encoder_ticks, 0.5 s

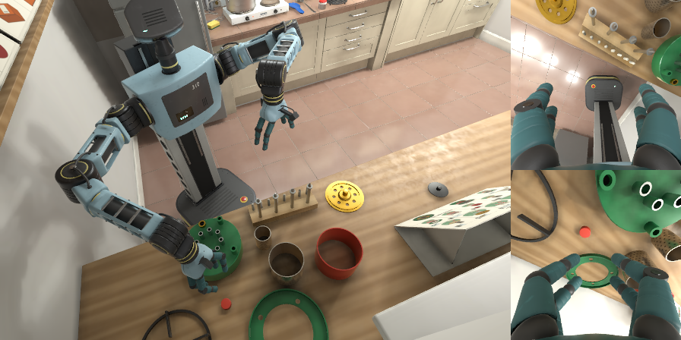R joints 103 53 -108 75 -80 65 90, 618 -334 893, 30 11 -95, -34 94 0, 41, tips 19 -29 131, 19 28 131, -19 28 131, -19 -28 131. L joints 118 30 -96 92 -66 97 -28, 460 95 1038, 0 0 -100, 0 -100 0, 112, tips 19 66 131, 19 -66 131, -19 -66 131, -19 66 131. Torso joints 607. Base. Camera 911 -365 1650, -49 39 -78, 70 71 -9
3217,2646,818,2898,1133,2793,3078,41,19,-29,131,19,28,131,-19,28,131,-19,-28,131,3391,2390,952,3096,1301,3152,1731,112,19,66,131,19,-66,131,-19,-66,131,-19,66,131,607,0,0,2048

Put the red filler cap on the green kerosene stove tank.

3031,2534,846,2659,1189,2645,2906,42,19,-29,131,19,29,131,-19,29,131,-19,-29,131,3391,2391,953,3096,1302,3152,1732,112,19,66,131,19,-66,131,-19,-66,131,-19,66,131,607,0,0,2048
